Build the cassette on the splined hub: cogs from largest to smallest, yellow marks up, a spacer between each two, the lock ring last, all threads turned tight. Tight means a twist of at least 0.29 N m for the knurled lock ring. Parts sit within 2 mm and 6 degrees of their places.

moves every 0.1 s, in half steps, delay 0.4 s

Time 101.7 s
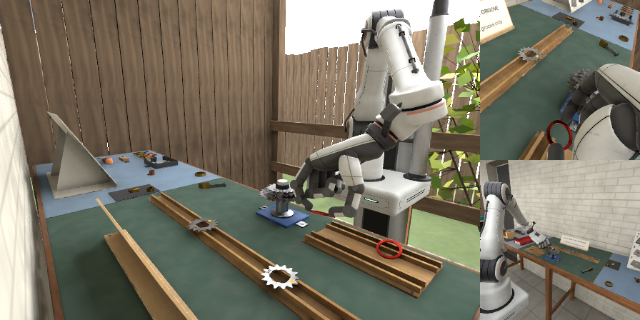C513 R541559384479594474422500563020t524538655i524596657m509563594r486559583l470558576e608449467

R461492562524444498500m500500497r500501497l500501498
R468496553521452501500i500496498
R480500537516466501500m500501498l501501499
R492502517507482501500
R496502507504494501500
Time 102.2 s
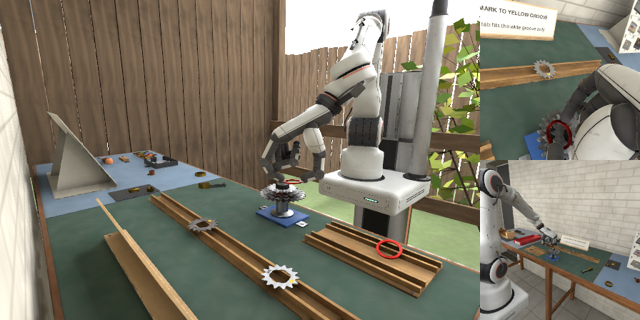C513 R530549404500599489401501511020t524538655i524597657m509563594r486560584l469558576e611442492

R499498504
hold
hold
hold
hold
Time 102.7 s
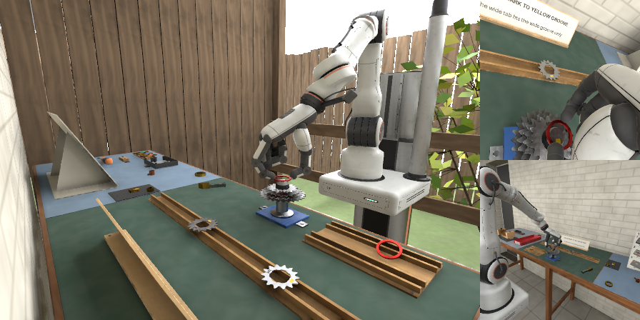C513 R526550411501600500401501489020t524538655i524596656m509564592r486560582l470559575e613441497

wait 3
R501500501
R501504501
R501508501499500501500
R501512501
R501516501
R500516500
